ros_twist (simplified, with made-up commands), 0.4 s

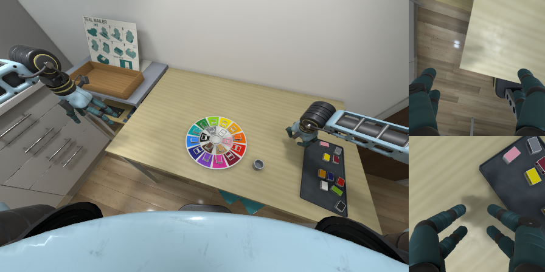R 460 -404 86, 23 -35 -91, -84 -55 0, 29, tips 19 -23 131, 19 23 131, -19 23 131, -19 -23 131. L 439 444 195, 0 0 -100, 0 -100 0, 112, tips 19 66 131, 19 -66 131, -19 -66 131, -19 66 131. Base. Camera 121 4 610, 52 3 -85, 5 -100 0

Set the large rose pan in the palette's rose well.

right_twist: {linear: {x: 0.010, y: -0.232, z: -0.012}, angular: {x: -0.01, y: 0.01, z: -0.98}}
right_gripper: {position: 0.029}
right_thumb: {thumb_x: 0.000, thumb_y: 0.000, thumb_z: 0.000}
right_index: {index_x: 0.000, index_y: 0.000, index_z: 0.000}
right_middle: {middle_x: 0.000, middle_y: 0.000, middle_z: 0.000}
right_ring: {ring_x: 0.000, ring_y: 0.000, ring_z: 0.000}
left_twist: {linear: {x: 0.000, y: -0.001, z: 0.000}, angular: {x: 0.00, y: 0.00, z: 0.00}}
left_gripper: {position: 0.112}
left_thumb: {thumb_x: 0.000, thumb_y: 0.000, thumb_z: 0.000}
left_index: {index_x: 0.000, index_y: 0.000, index_z: 0.000}
left_middle: {middle_x: 0.000, middle_y: 0.000, middle_z: 0.000}
left_ring: {ring_x: 0.000, ring_y: 0.000, ring_z: 0.000}
cmd_vel: {linear: {x: 0.000, y: 0.000}, angular: {z: 0.000}}
